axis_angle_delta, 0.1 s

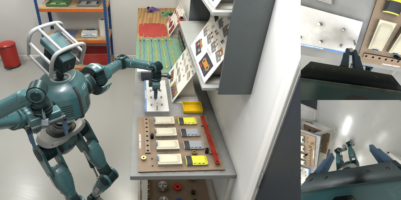R 349 -305 402, 0 1 -100, -30 -95 -1, 110. L 262 507 129, 0 -1 -100, 61 -80 1, 11. Base. Camera 1092 -704 1094, -48 67 -56, 81 59 1

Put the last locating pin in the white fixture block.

right position: 0.0 0.0 0.0
left position: -2.6 4.9 0.2; rotation: 0.94 0.33 0.12 0.3; gripper: 0.0
base: 0.0 0.0 0.0
